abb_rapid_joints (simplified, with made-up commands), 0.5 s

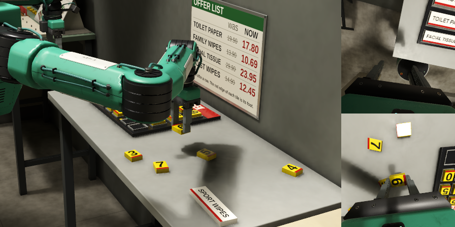R joints 76 83 -78 119 87 -89 45, 453 -444 84, 1 0 -100, 16 99 0, 43. L joints 91 52 -84 120 -85 96 52, 489 220 152, -1 0 -100, -27 -96 1, 80. Torso joints 603. Base. Camera -607 -1459 695, 66 66 -37, 71 -70 2
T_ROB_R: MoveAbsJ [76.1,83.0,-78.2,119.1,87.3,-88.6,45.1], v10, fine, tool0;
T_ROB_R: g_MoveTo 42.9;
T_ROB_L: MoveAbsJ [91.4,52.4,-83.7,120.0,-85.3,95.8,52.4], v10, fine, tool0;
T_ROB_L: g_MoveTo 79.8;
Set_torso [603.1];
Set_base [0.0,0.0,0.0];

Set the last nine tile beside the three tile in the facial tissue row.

T_ROB_R: MoveAbsJ [85.2,63.9,-89.0,123.9,86.6,-87.9,14.7], v400, fine, tool0;
T_ROB_R: g_MoveTo 33.8;
T_ROB_L: MoveAbsJ [91.4,52.5,-83.7,120.1,-85.3,95.7,52.5], v10, fine, tool0;
